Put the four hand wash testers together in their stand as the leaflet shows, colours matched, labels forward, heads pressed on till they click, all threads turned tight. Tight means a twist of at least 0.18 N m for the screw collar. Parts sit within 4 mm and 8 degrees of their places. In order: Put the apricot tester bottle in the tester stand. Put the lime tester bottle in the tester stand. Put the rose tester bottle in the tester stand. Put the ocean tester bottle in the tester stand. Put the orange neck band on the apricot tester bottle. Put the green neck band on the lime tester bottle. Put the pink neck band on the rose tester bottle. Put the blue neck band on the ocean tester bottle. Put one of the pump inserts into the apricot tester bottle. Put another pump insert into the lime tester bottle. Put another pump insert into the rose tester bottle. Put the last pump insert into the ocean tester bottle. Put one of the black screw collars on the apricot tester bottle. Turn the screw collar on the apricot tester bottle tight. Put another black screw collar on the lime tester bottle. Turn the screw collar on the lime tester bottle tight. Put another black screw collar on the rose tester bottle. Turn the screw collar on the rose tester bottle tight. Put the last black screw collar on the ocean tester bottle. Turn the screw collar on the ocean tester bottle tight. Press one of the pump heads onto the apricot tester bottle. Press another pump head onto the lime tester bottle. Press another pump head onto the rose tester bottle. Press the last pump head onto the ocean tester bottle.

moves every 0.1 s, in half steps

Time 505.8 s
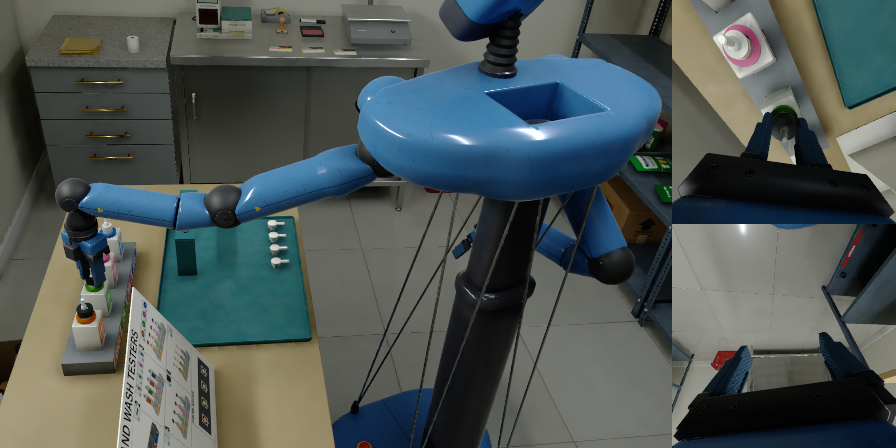C536 R617787627478585547410500457094e669718532 L373755538502600500581498442032e451702544

L500500502502604500500
L500500502502604502500
L500500500502604502500
L498500500504604501500
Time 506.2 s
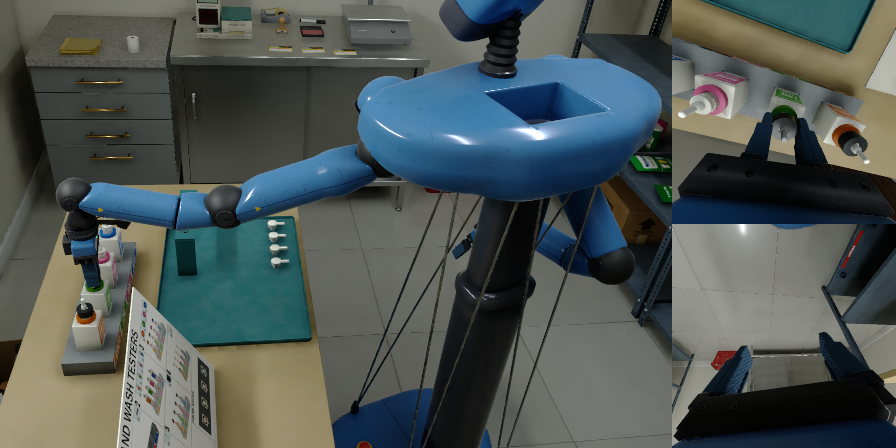C536 R617787627478585547410500457094e669718532 L373755538502600500515499401032e451702544

L498500502504604499500
L500500502502604500500
L500500502502604502500
L500500502504604501500
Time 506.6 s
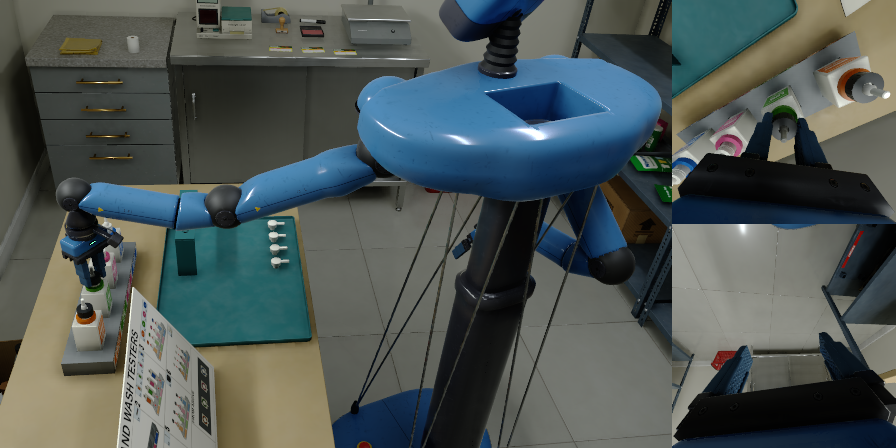C536 R617787627478585547410500457094e669718532 L373755538502600499439501421032e452702544

L500500502504604499500
L500500502504604499500
L500500502504604499500
L502500502504602499500
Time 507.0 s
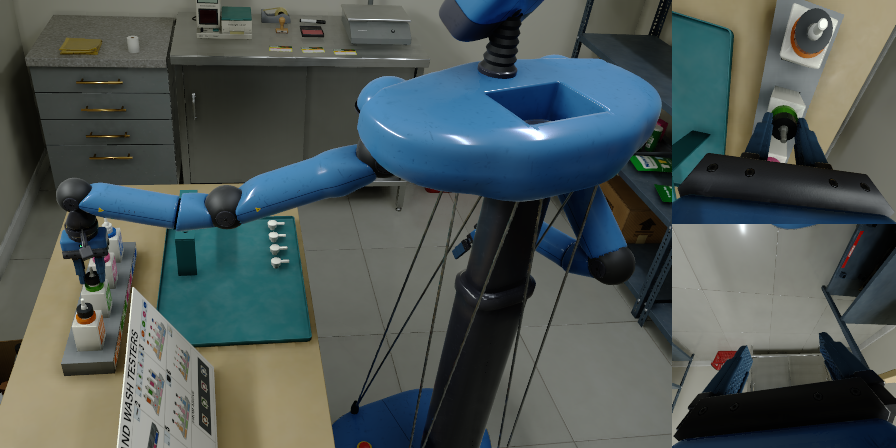C536 R617787627478585547410500457094e669718532 L373755538501600499401501489032e452702544

L502500502504604499500
L502500502502604500500
L502500502502604500500
L502500502502604500500
